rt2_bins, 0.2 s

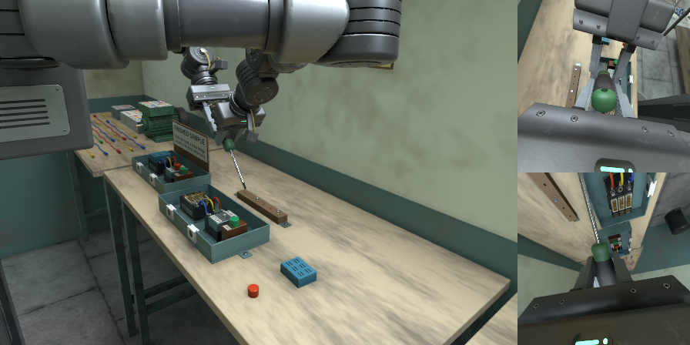R 450 9 1034, 0 67 -75, -100 0 0, 31. L 450 32 1056, 0 -70 -71, -100 0 0, 34. Camera 73 -736 1272, 50 78 -36, 85 -53 2

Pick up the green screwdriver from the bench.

0 128 128 128 128 128 128 129 128 128 128 128 128 128 254
